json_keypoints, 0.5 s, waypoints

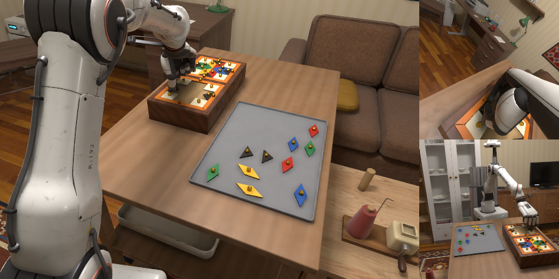R 789 9 84, -1 0 -100, 99 11 -1, 0, tips 24 52 155, 26 79 157, 9 62 99, -14 58 89, -30 56 80. Base. Camera -87 -218 578, 77 8 -63, 13 -99 3
{"arm": {"points": [790.1, 9.4, 203.5, 779.1, 8.0, 83.6, 799.0, 10.2, 83.4], "thumb": [24.5, 51.7, 154.7], "index": [25.9, 79.0, 156.8], "middle": [9.4, 62.0, 99.5], "ring": [-13.6, 57.6, 89.1], "little": [-30.2, 56.1, 80.4]}, "base": [0.0, 0.0, 0.000]}

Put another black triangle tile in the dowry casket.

{"arm": {"points": [790.2, 10.3, 203.4, 776.7, 8.6, 83.5, 801.5, 11.4, 83.3], "thumb": [24.4, 47.4, 154.7], "index": [24.9, 85.4, 156.8], "middle": [9.2, 61.9, 100.2], "ring": [-13.8, 58.1, 89.6], "little": [-29.6, 56.0, 80.7]}, "base": [0.0, 0.1, 0.000]}
